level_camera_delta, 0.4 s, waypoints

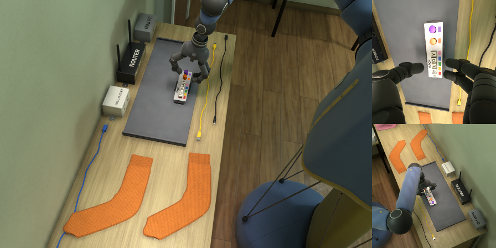R 84 1004 1044, -18 98 2, 95 17 -27, 43, tips 0 -33 161, 15 33 164, -15 33 164. Camera 1098, 6 79 62, 100 -8 0

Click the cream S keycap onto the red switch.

R525453576502500523524t500487513i500511512m500512511
